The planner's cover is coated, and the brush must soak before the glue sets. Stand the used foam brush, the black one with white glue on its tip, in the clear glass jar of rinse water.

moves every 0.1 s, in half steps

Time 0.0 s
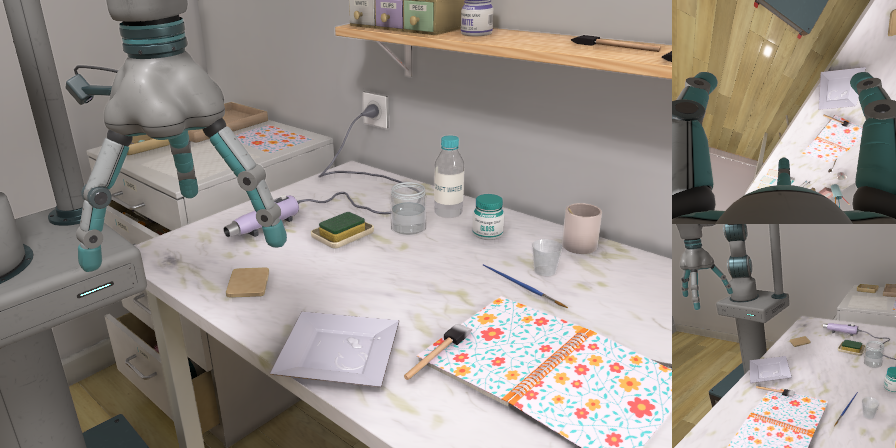C526 R462577409500600500577500564185t500394679i591553679m409553679e371486463

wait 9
Rt500501500i499500500m501500500
R504502502500498500500t500512500i490494500m510494500
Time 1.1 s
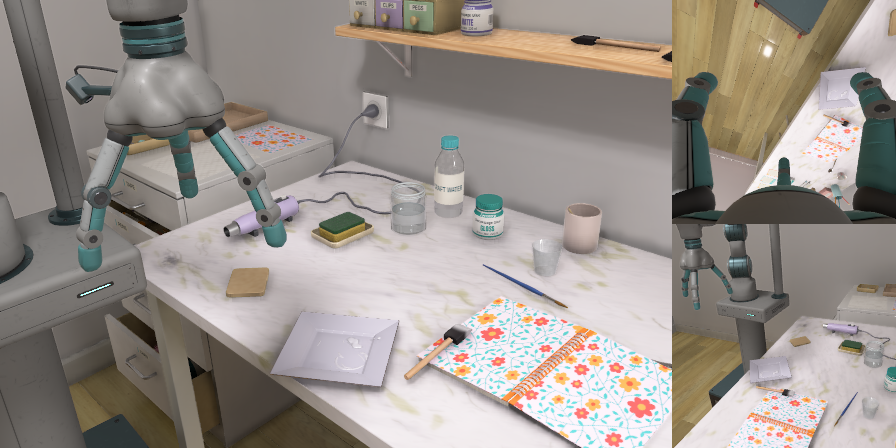C526 R462577409500600500576500564185t500396679i590552679m410552679e371486463

R507504504500494500500
R518510509501488498500t500510499i491495499m509495499
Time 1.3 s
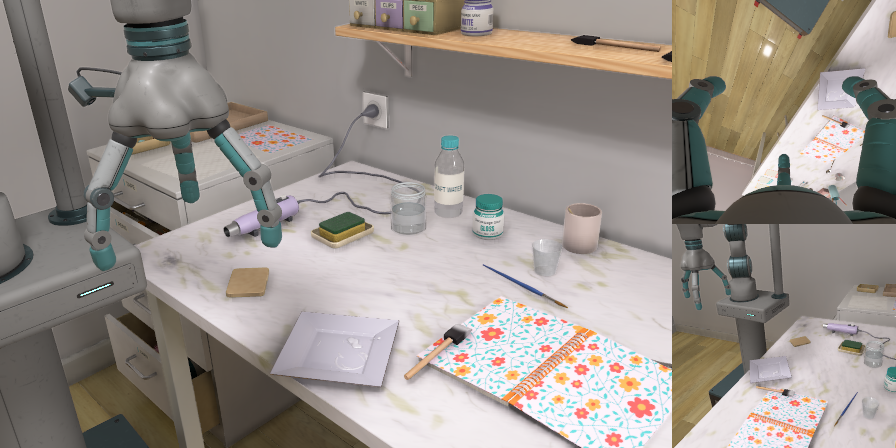C526 R463577409500600500574500567169t500406679i581547679m419547679e372486463

R529518514500480496500t500507499i491495499m509495499
R542526519500472496500t500506500i490494500m510494500
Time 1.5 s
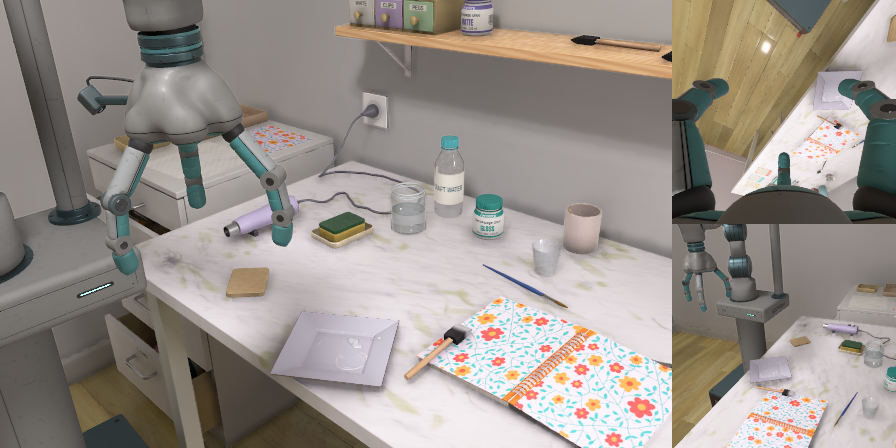C526 R467580411502600500568499573157t500410679i576544679m424544679e374487463

R549530522500466496500t500506500i490494500m510494500
R551532523500464496500t500506500i489494500m511494500
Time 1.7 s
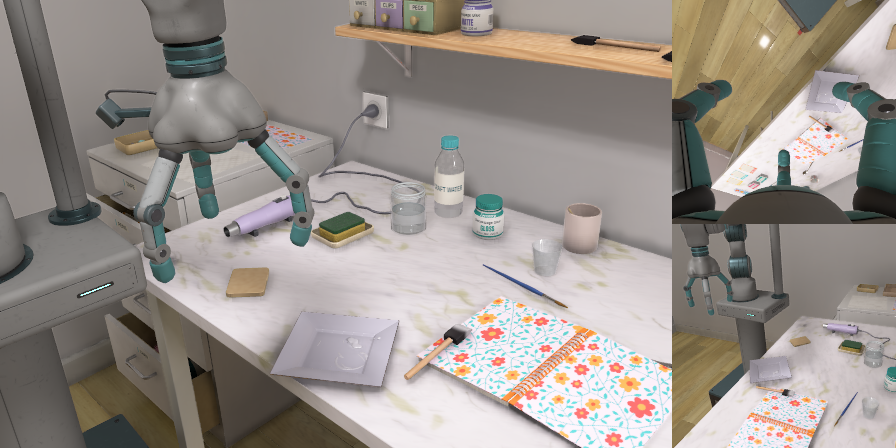C526 R472583414503600501558498582145t500414679i570540679m430540679e377487462

R551532523499464493500t500507500i490494500m510494500
R551534523499464493500t500508500i490494500m510494500
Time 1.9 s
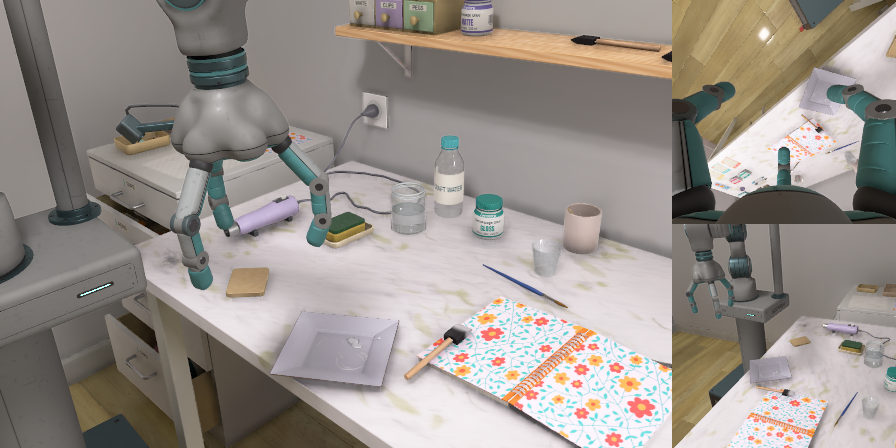C526 R478587416505600501546497589132t500419679i563537679m437537679e381488461

R551536523501464494500t500509500i490494500m510494500
R551536523501466494500t500509500i490494500m510494500
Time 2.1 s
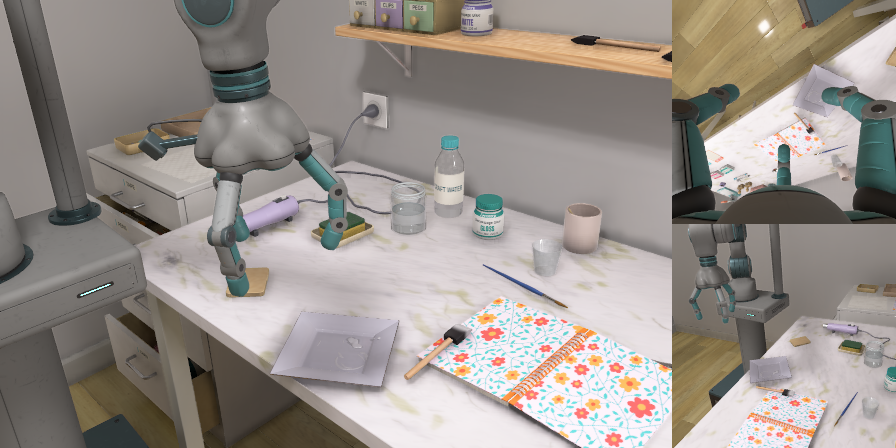C526 R484591419506600502533496594119t500425679i557533679m443533679e385490461

R551534523501466494500t500509500i490494500m510494500
R549536522501464494500t500509500i490494500m510494500
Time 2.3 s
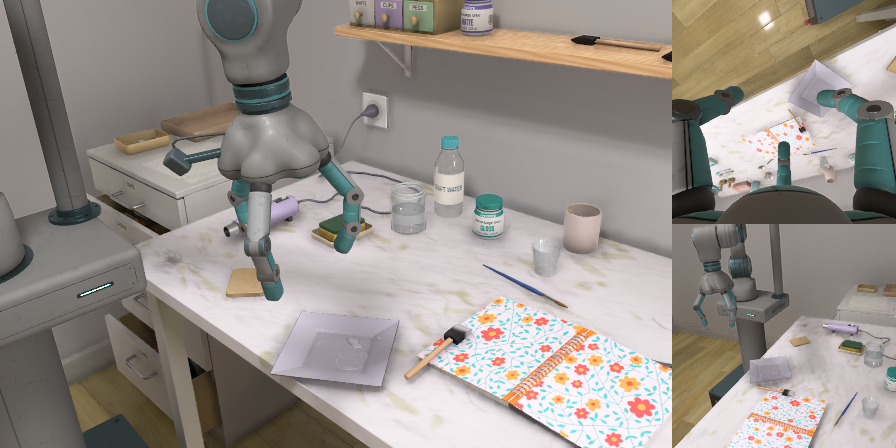C526 R490595421508600503520496598106t500430679i551529679m449529679e390491460

R549536522499464493500t500509500i490494500m510494500
R547538523499464493500t500512500i490494499m510494499
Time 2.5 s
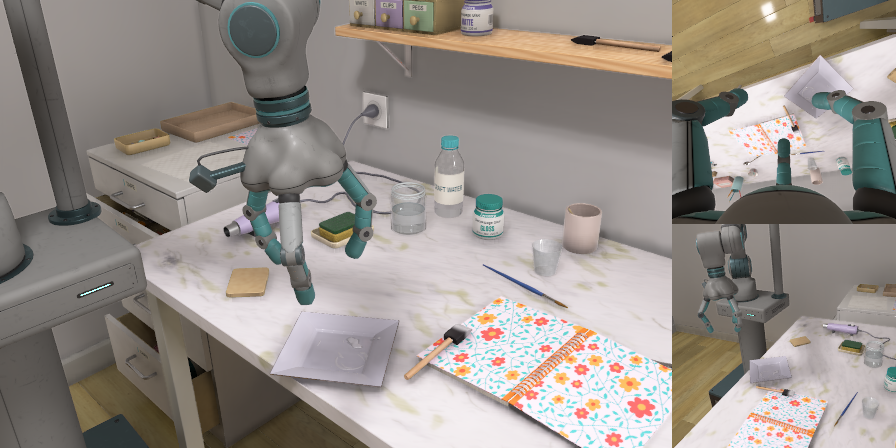C526 R495599424510599504506496600092t500436679i545526679m455526679e394493460

R547538521501464494500t500512500i489494494m511494494
R547540521501464494500t500512500i490494489m510494489
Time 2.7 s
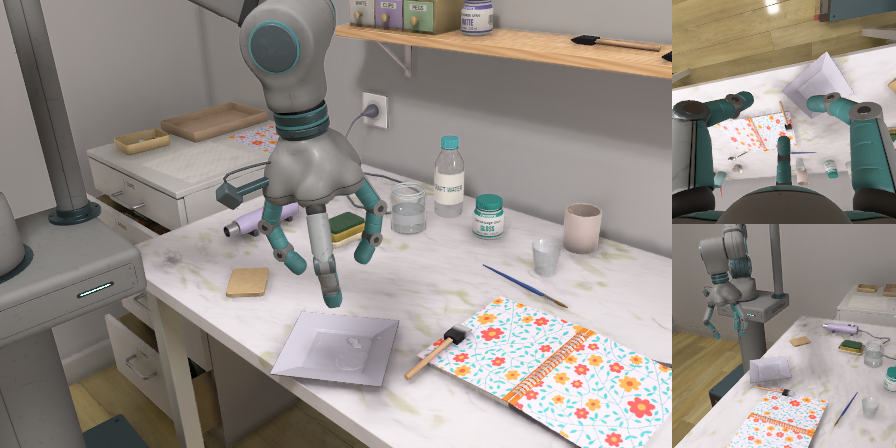C526 R500604426511599506492495600075t500445679i538522675m462522675e398495460

R547540521501464494500t500512500i488493484m512493484
R546542521501466494500t500512494i490494488m510494488
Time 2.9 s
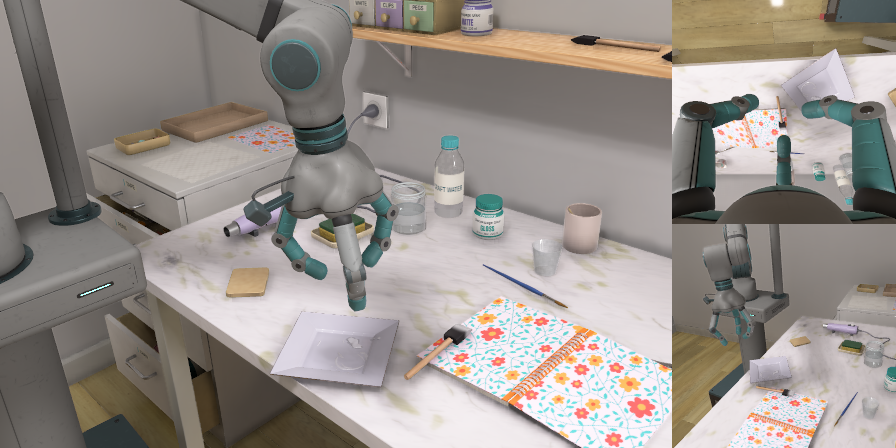C526 R506608429512599507478495597058t500452679i530517665m470517665e403498459

R546542521499466493500t500512488i491495493m509495493
R544544520499464493500t500511485i492496498m508496498
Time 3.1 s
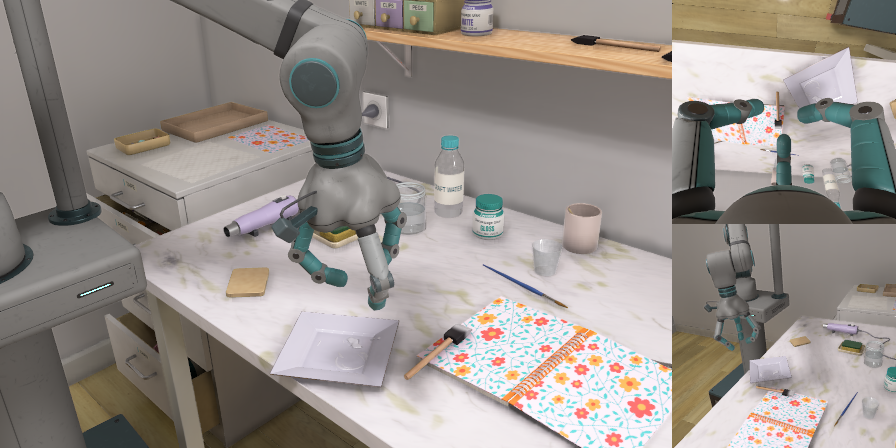C526 R511613431513599508465496594045t500461670i525514661m475514661e408501459

R544546520501464494500t500512488i495497499m505497499
R540548518501464494500t500510494i497498500m503498500
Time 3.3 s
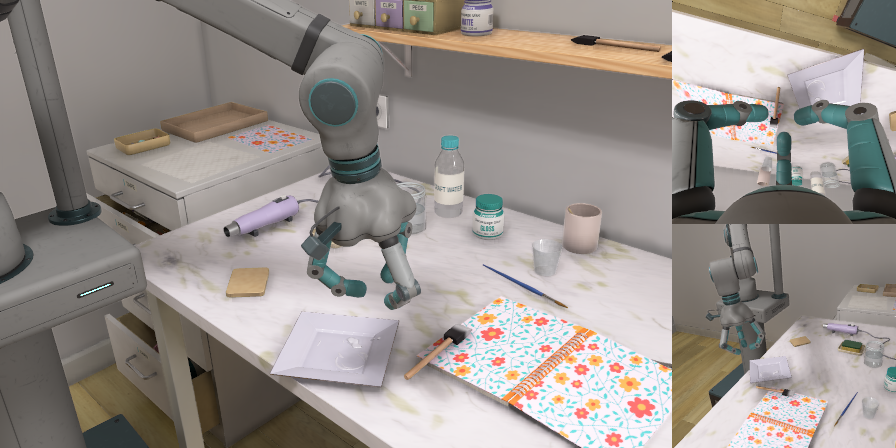C526 R515618433513599511452497588035t500468662i522513661m478513661e413504459

R538548517501464494500t500508498
R537552516501466494500t500505499
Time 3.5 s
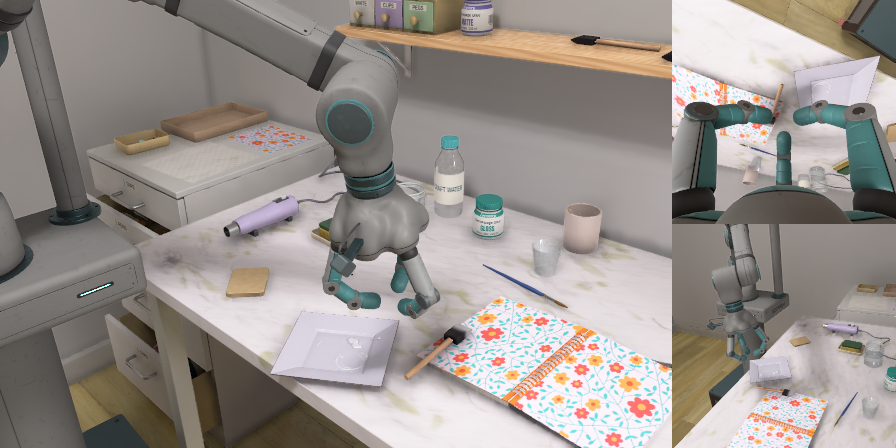C526 R520624435513598513441498580031t500473661i521512661m479512661e418508458

R533556514499466493500t500494501i497498498m503498498
R530560513501472494500t500502500i499500500m501500500
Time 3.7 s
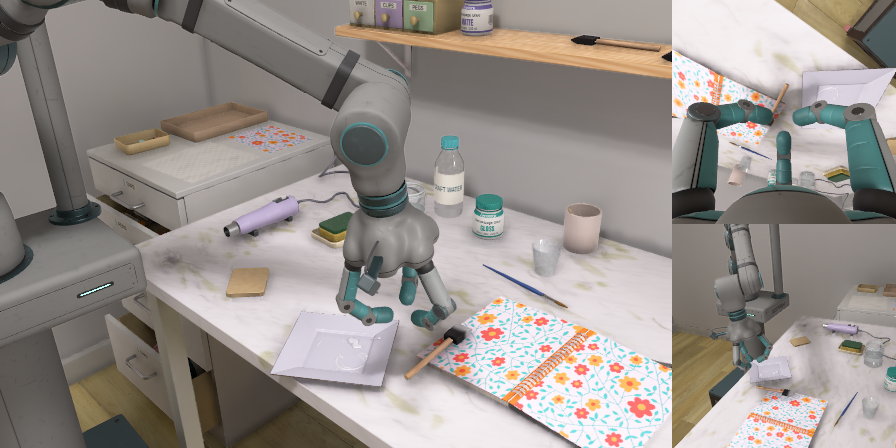C526 R523630437514598514431499572030t500471662i520511660m480511660e422512458

R526562511500482496500i501500500m500501500
R516556508499490497500i501501501m499501501
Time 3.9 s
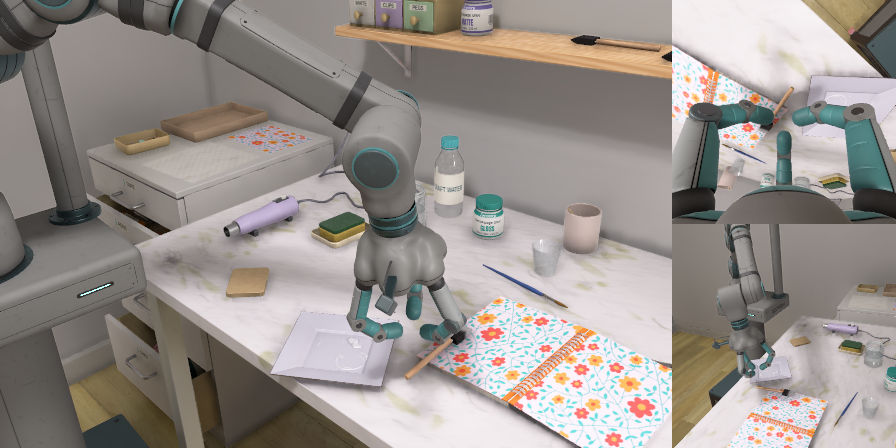C526 R526637438514598515427500568028t500475661i520512660m480512660e426517458

R509542504
R504524502
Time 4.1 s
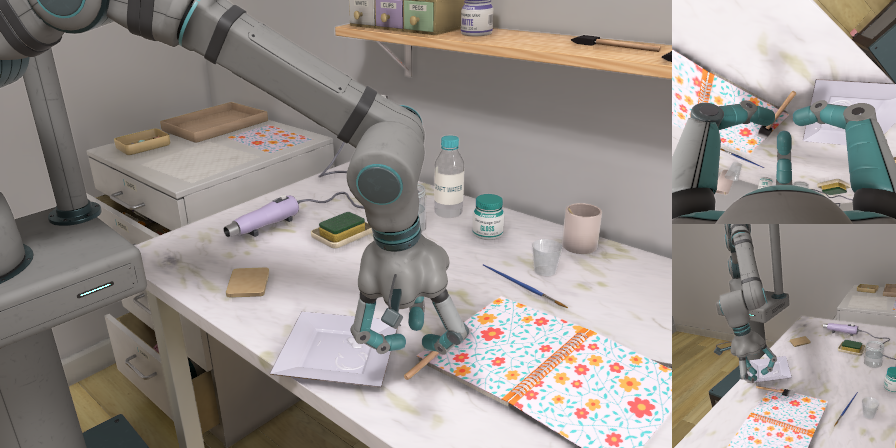C526 R526641438514598515426500567028t500476661i521512661m480512661e428519458

R502512501
hold
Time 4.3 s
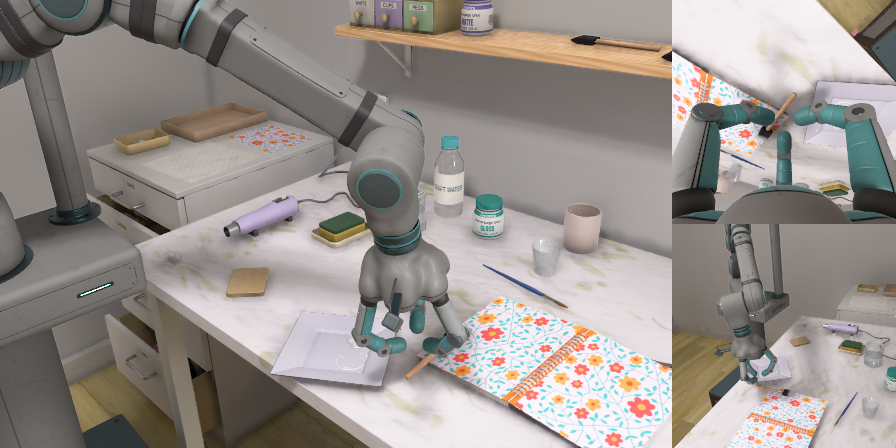C526 R527642438514598515426500567028t500476661i521512661m480512661e429520458

hold
hold
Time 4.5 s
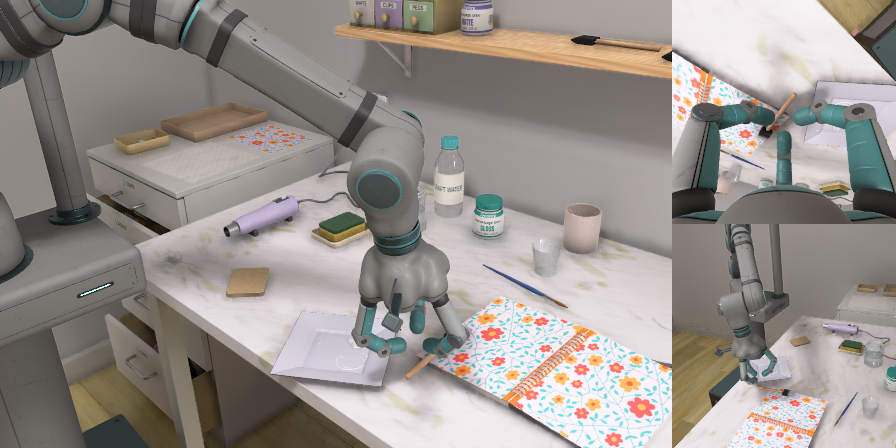C526 R527642438514598515426500568028t500476661i521512661m480512661e429520458

hold
R497506501500500504500
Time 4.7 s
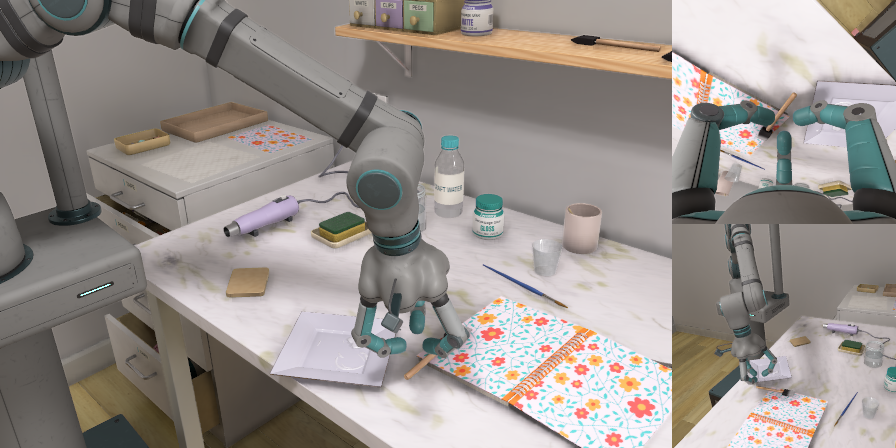C526 R527642438514598515426500568028t500476661i521512661m480512661e429520458

R494514504499498511500
R495526506496498521500
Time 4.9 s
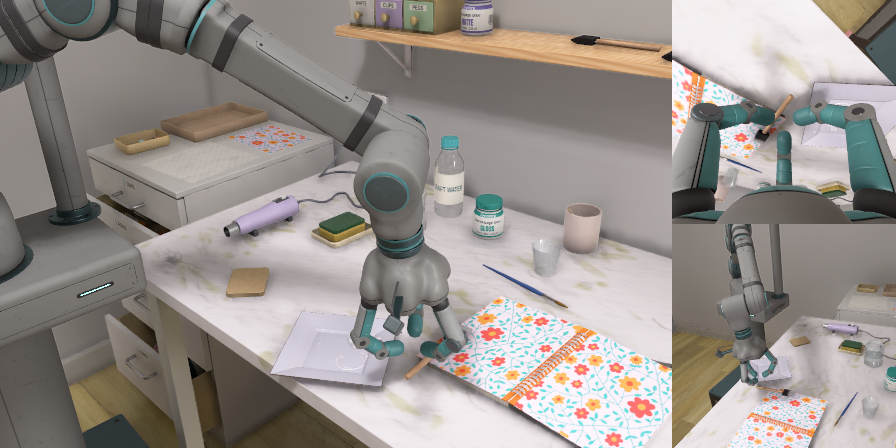C526 R526644439508599515426496567028t500476661i521512661m480512661e430522458

R495532506496496527500
R495540506496496525500
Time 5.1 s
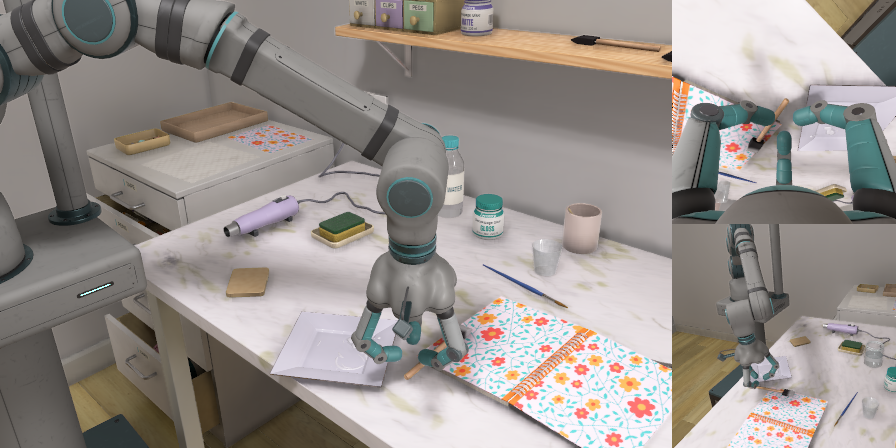C526 R525648439498599513426490566028t500476661i521512661m480512661e435527458

R496542503496498516500
R499536502498498508500
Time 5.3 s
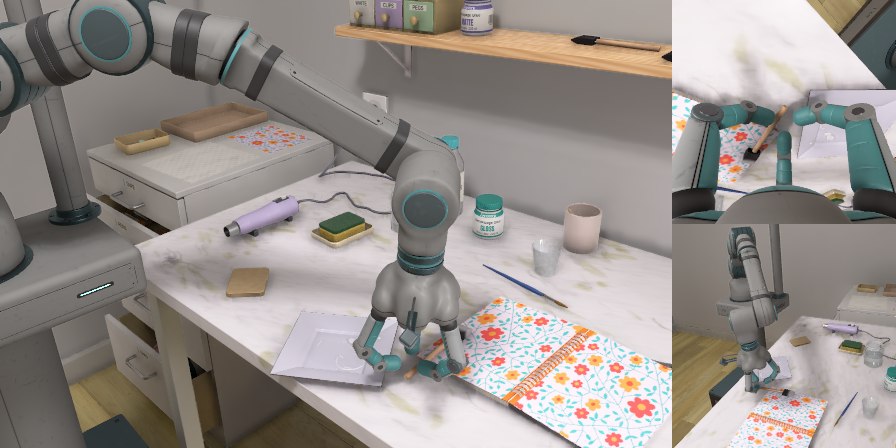C526 R524653440492599512426487566028t500476661i521512661m480512661e438533459

R499528502
R500516500
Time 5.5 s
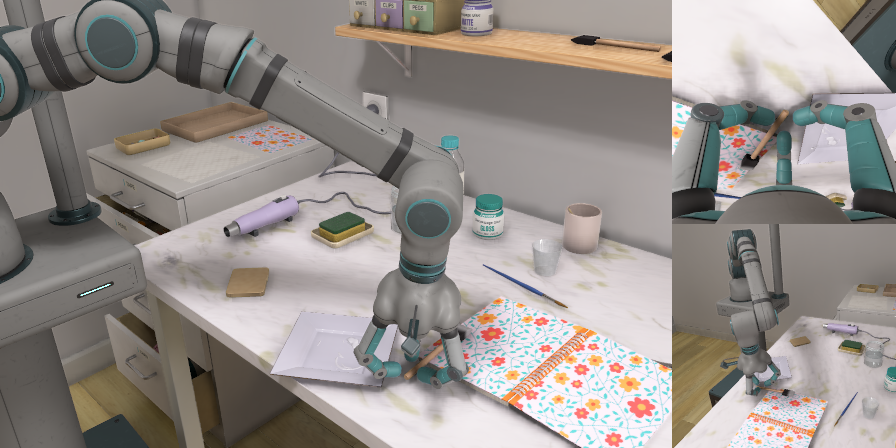C526 R524655440492599512426486565028t500476661i521512661m480512661e439535459

R500508500
R500502500
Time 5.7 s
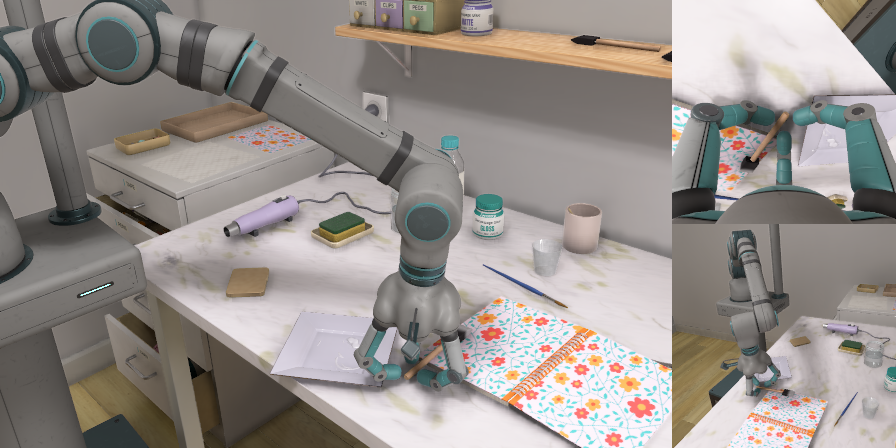C526 R524656440492599512426486565028t500476661i521512661m480512661e440536459

hold
hold
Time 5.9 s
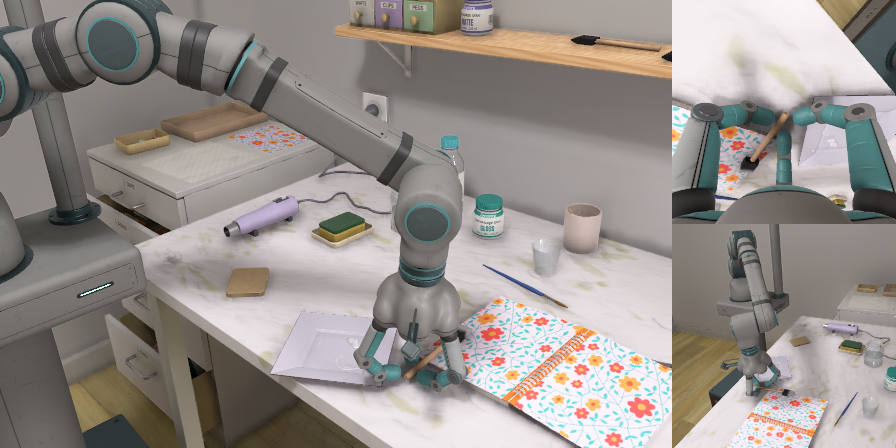C526 R524656440492599512426486565028t500476661i521512661m480512661e440536459

hold
Rt500505500i496497500m504497500
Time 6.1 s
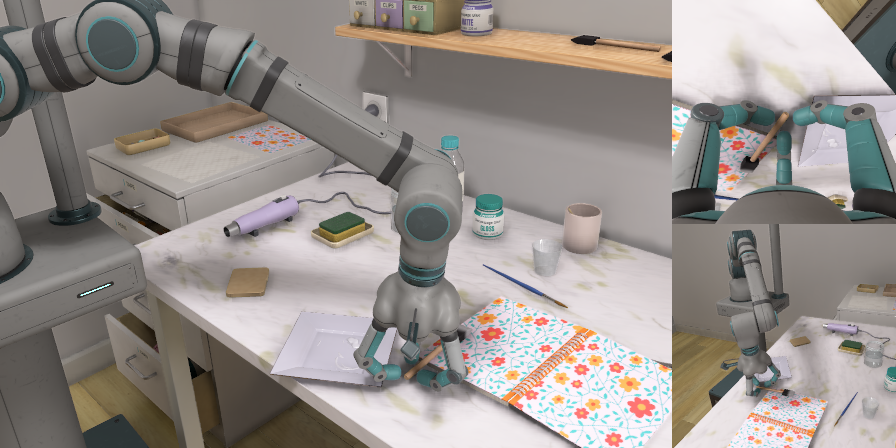C526 R524656440492599512426486565028t500476661i520512661m480512661e440536459

hold
Rt500505500i496497500m504497500
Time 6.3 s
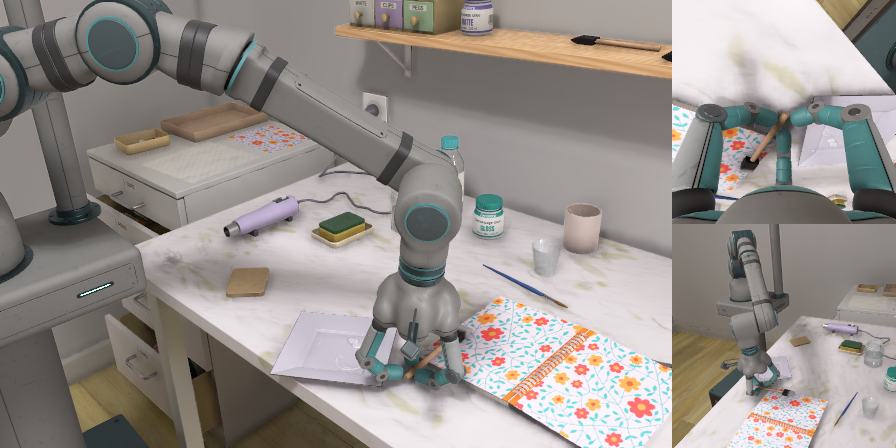C526 R524656440492599512426486565020t500480661i517510661m483510661e440536459

Rt500505500i495498500m505497500
Rt500505500i495498500
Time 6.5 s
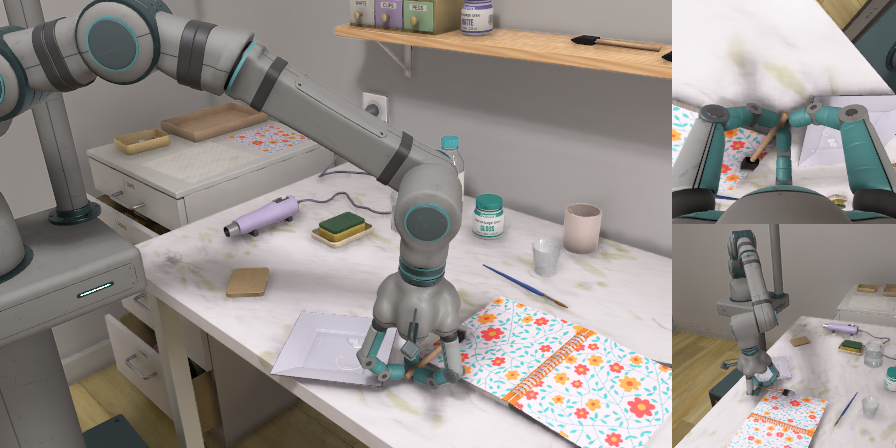C526 R524656440492599512426486565015t500483661i515509661m485508661e440536459

Rt500505500i495498500m505498500
Rt500499499i500500499m505497499
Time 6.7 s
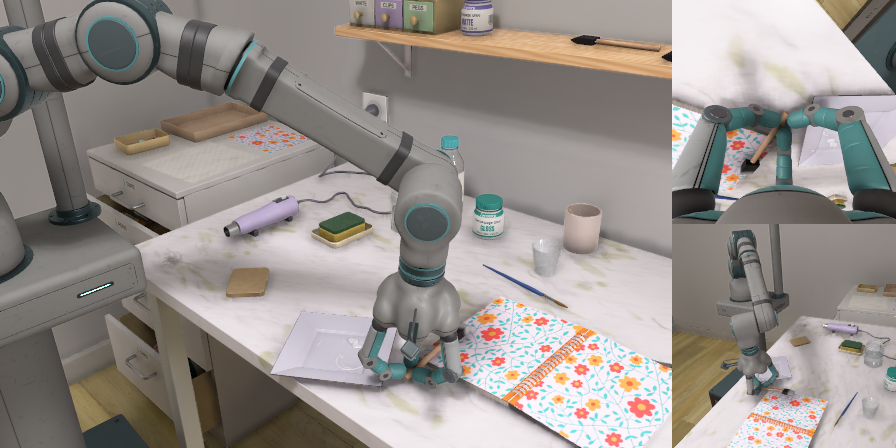C526 R524656440492599512426486565011t500485662i513508662m487508662e440536459

Rm505497499
Rt500499499m505496499
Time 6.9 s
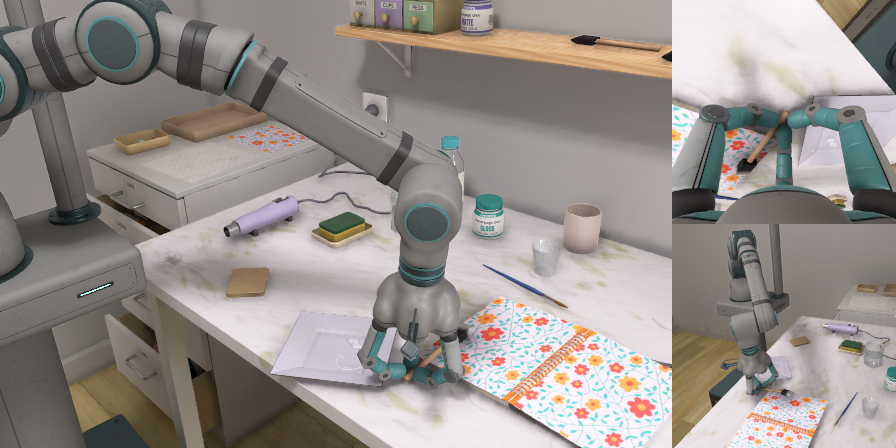C526 R524656440492599512426486565010t500483661i514509661m490506661e440536459

Ri501500500m504497500
Rm500499499
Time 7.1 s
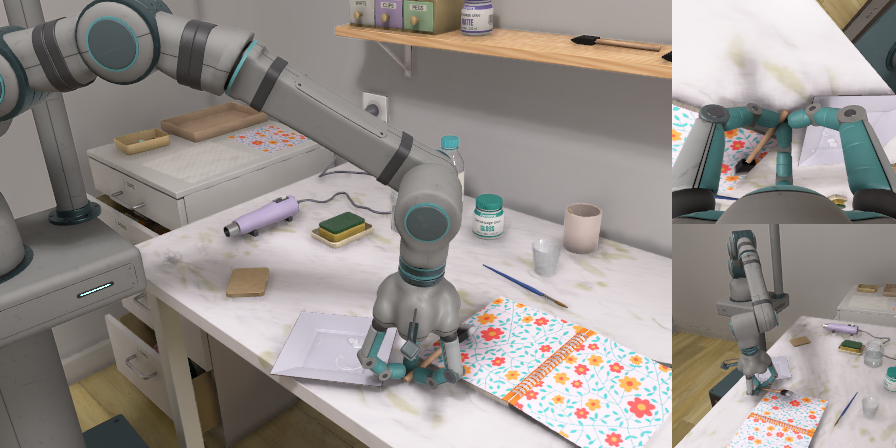C526 R524656440492599512426486565010t500483661i514509661m492505662e440536459

Rt500502498i497498498m502498497
Rt500504497i495497497m504497495
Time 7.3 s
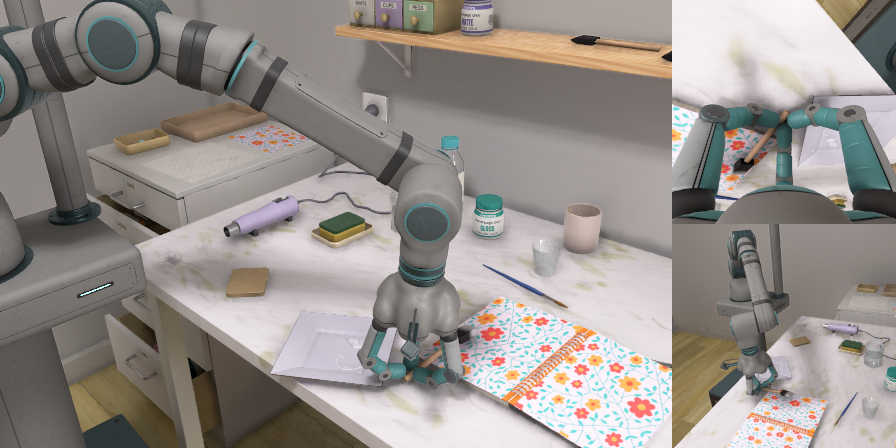C526 R524656440492599512426486565009t500483660i513508660m492506661e440536459

hold
hold
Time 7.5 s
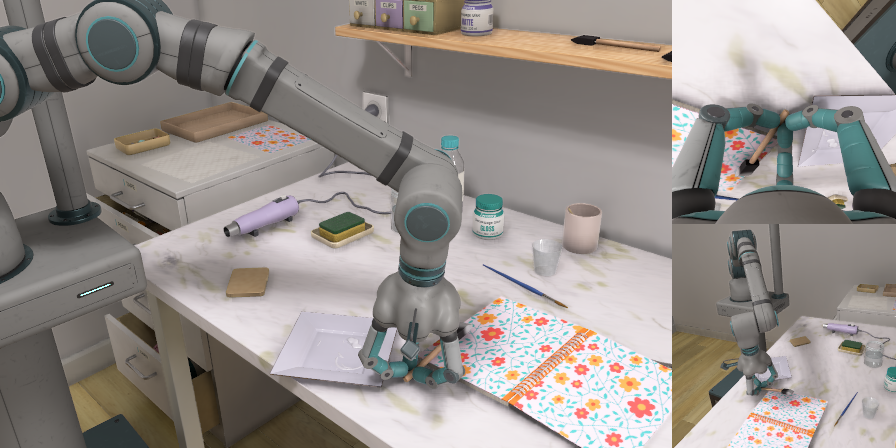C526 R524656440492599512426486565007t500483660i511507659m493506660e440536459

hold
hold
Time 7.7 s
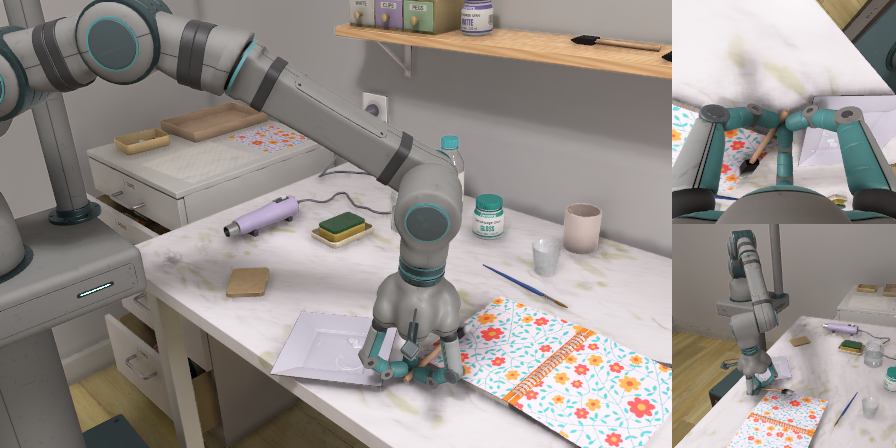C526 R524656440492599512426486565007t500483660i510507659m493506660e440536459

hold
hold
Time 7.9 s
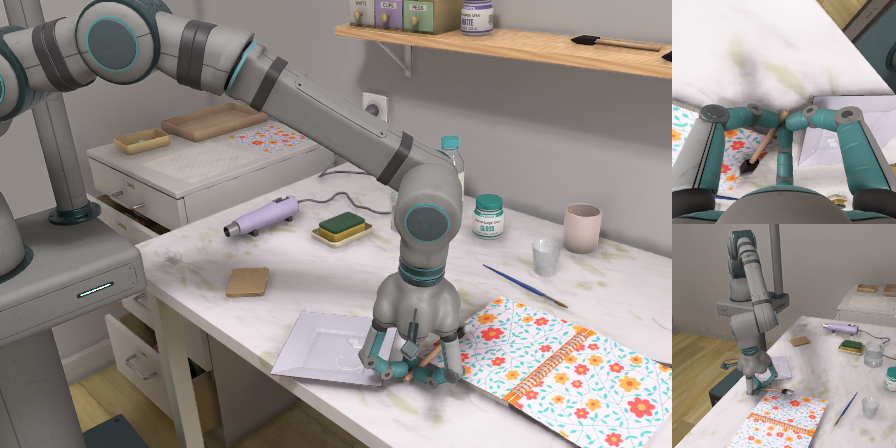C526 R524656440492599512426486565006t500483660i510507659m493506660e440536459

hold
hold
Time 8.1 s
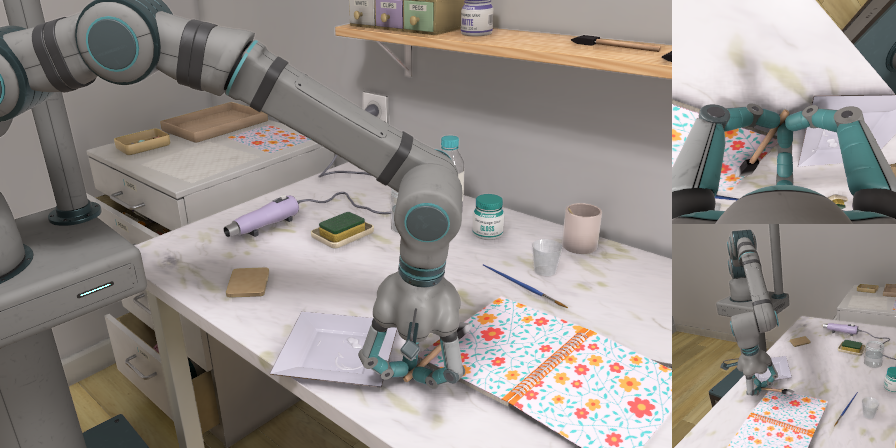C526 R524656440492599512426486565006t500483660i510507659m493506660e440536459

hold
hold
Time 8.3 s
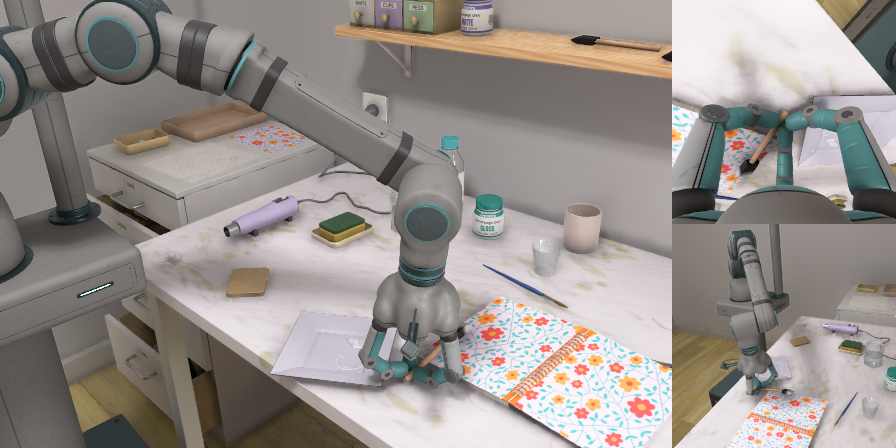C526 R524656440492599512426486565006t500483660i510507659m493506660e440536459

hold
hold
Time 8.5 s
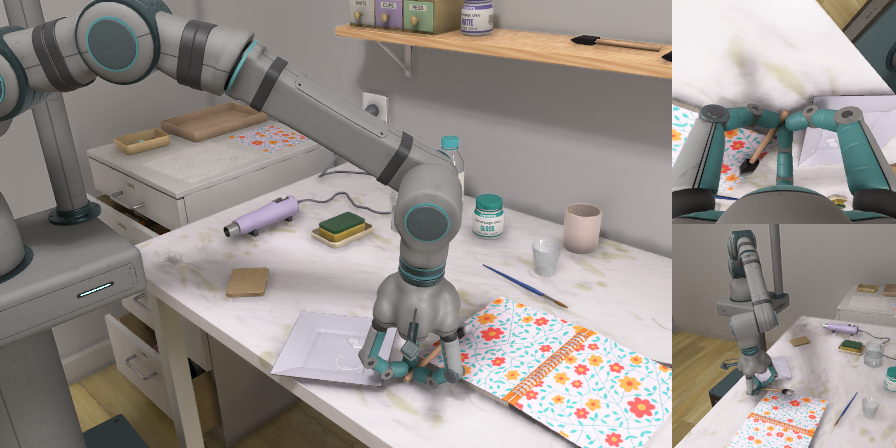C526 R524656440492599512426486565006t500483660i510507659m493506660e440536459

hold
hold
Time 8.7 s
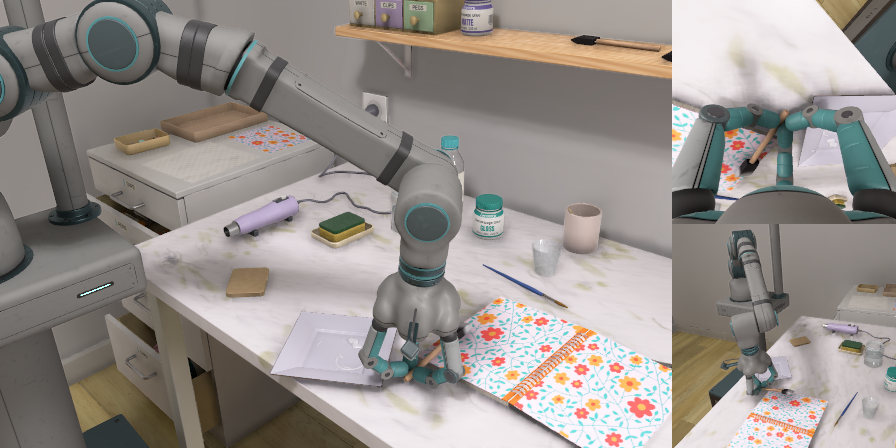C526 R524656440492599512426486565006t500483660i510507659m493506660e440536459

hold
hold
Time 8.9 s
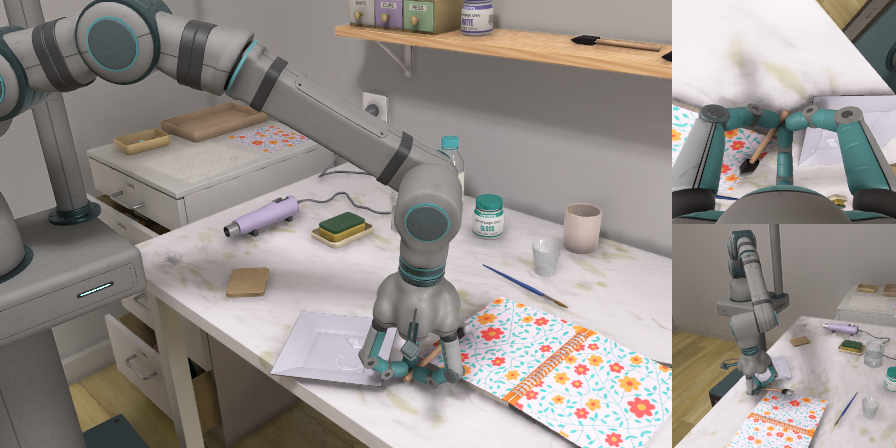C526 R524656440492599512426486565006t500483660i510507659m493506660e440536459

hold
hold
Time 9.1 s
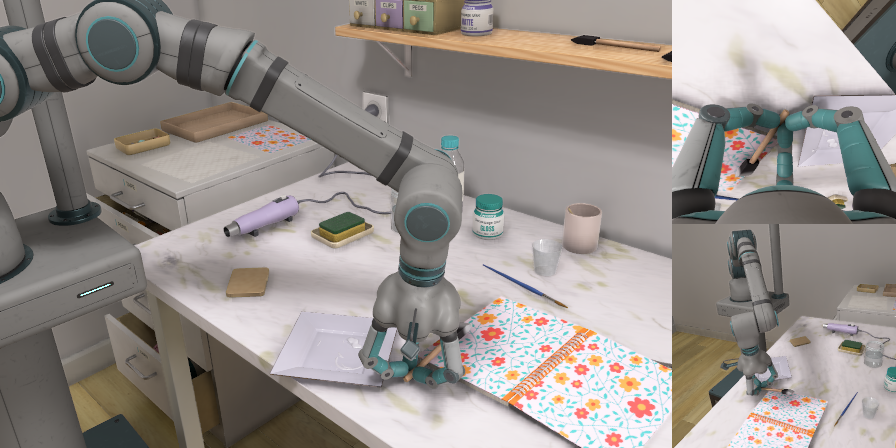C526 R524656440492599512426486565006t500483660i510507659m493506660e440536459

hold
hold
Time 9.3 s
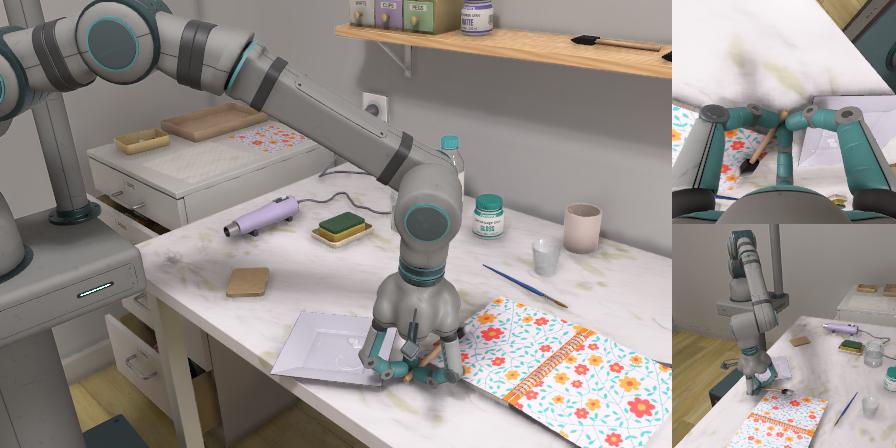C526 R524656440492599512426486565006t500483660i510507659m493506660e440536459

hold
hold
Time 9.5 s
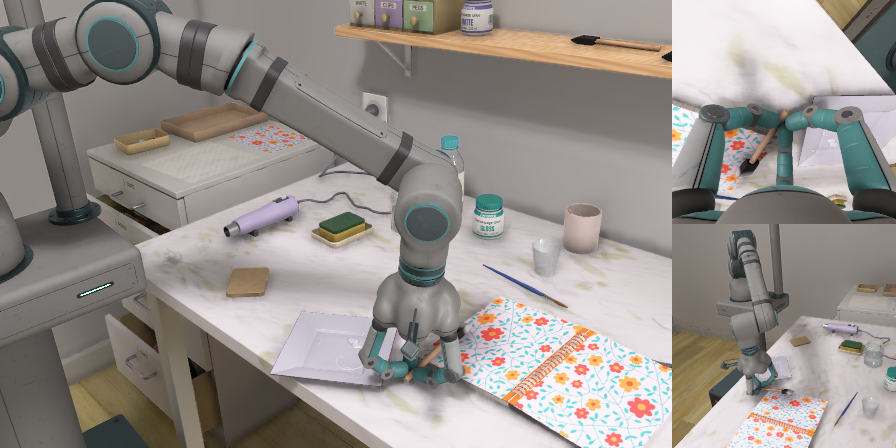C526 R524656440492599512426486565006t500483660i510507659m493506660e440536459

hold
hold
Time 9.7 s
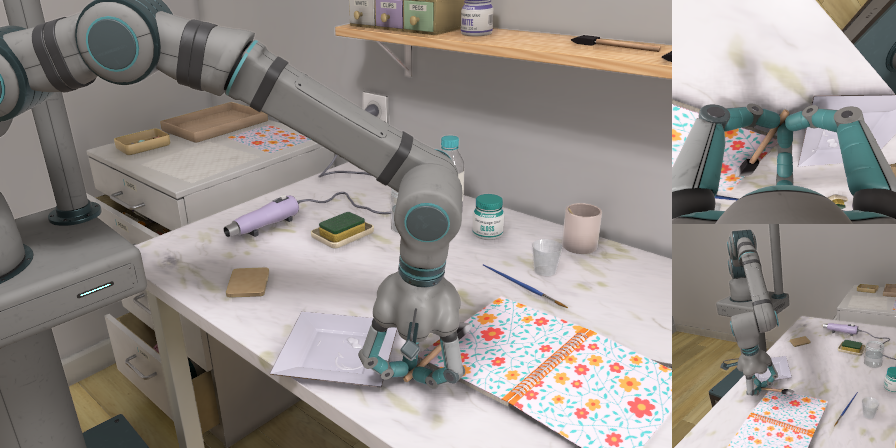C526 R524656440492599512426486565006t500483660i510507659m493506660e440536459

hold
hold
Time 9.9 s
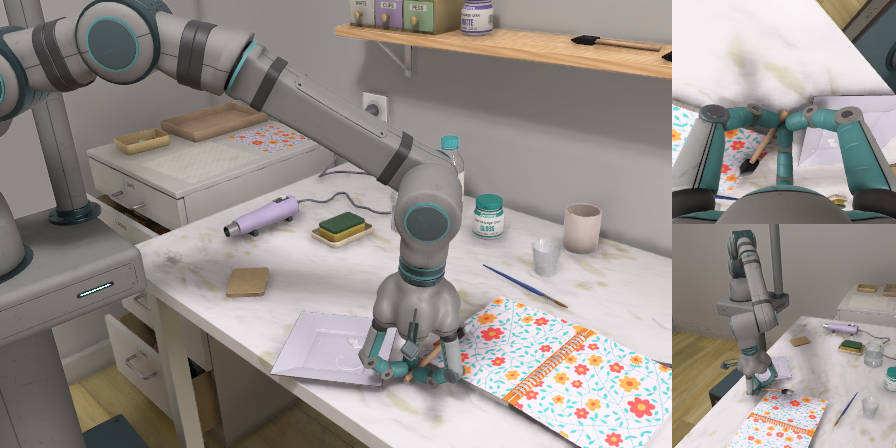C526 R524656440492599512426486565006t500483660i510507659m493506660e440536459

hold
hold
